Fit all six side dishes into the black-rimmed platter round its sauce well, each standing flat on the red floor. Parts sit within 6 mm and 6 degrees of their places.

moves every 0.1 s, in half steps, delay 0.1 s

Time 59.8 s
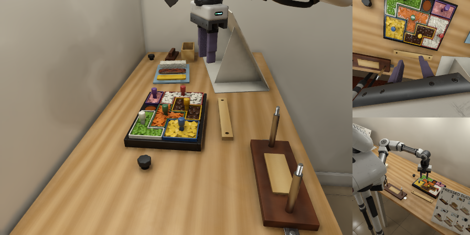C531 R518556412500600500469500595040e526497322

hold
hold
hold
hold
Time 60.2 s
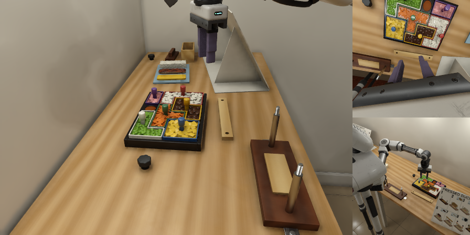C531 R518556412500600500469500595040e526497322

hold
hold
hold
hold
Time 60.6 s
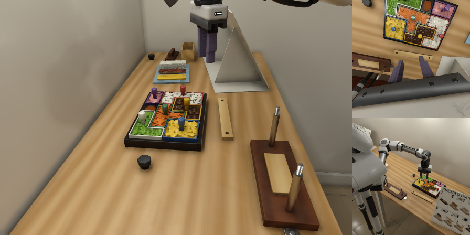C531 R518556412500600500469500595040e526497322

done
